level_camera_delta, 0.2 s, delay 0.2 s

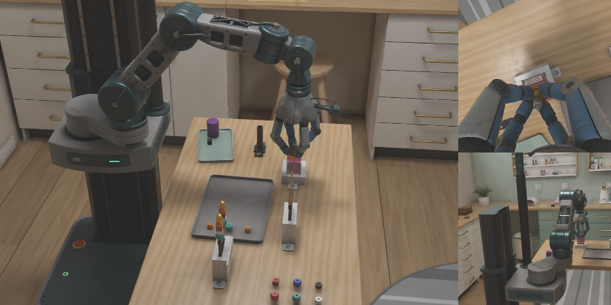R 156 901 1408, 0 100 0, -96 0 -28, 19, tips 0 -16 156, 22 0 157, 0 22 158, -16 0 156. Base. Camera 1791, -1 54 84, 100 2 0

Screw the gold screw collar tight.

R500499500500448500512t500492500i507500500m500506500r492500500 B500500500
